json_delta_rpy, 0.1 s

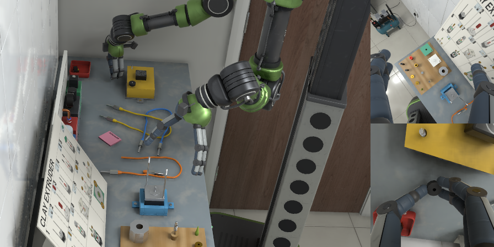R 624 -177 38, -2 3 -100, -62 78 3, 14, tips 0 -15 143, 12 16 146, -12 16 146. L 249 584 364, 23 51 -83, 91 -42 0, 126, tips 0 75 145, 12 -74 147, -12 -74 147. Base. Camera 91 1661 1281, 10 -79 -60, -97 -21 12

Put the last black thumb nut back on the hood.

{"right": {"position": {"x": -3.4, "y": -3.1, "z": 12.3}, "rotation": {"roll": -0.4, "pitch": -2.9, "yaw": 4.5}, "grip": 0.00, "index": {"index_x": 0.0, "index_y": -0.9, "index_z": 0.3}}}
